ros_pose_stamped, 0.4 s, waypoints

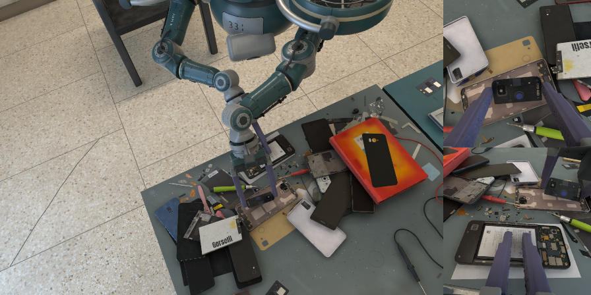R 421 150 781, 55 64 -53, 76 -65 0, 14. L 565 182 804, 45 35 -82, 61 -79 -1, 73. Camera 890 311 1665, -43 -27 -86, -35 93 -12
right_pose: {position: {x: 0.4213, y: 0.1497, z: 0.7811}, orientation: {x: -0.795, y: -0.366, z: -0.441, w: 0.201}}
right_gripper: {position: 0.0143}
left_pose: {position: {x: 0.5649, y: 0.1817, z: 0.8036}, orientation: {x: -0.903, y: -0.308, z: -0.281, w: 0.099}}
left_gripper: {position: 0.0729}

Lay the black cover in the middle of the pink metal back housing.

right_pose: {position: {x: 0.4209, y: 0.1495, z: 0.7797}, orientation: {x: -0.795, y: -0.366, z: -0.439, w: 0.201}}
left_pose: {position: {x: 0.5662, y: 0.1822, z: 0.8026}, orientation: {x: -0.901, y: -0.313, z: -0.284, w: 0.098}}
left_gripper: {position: 0.0600}
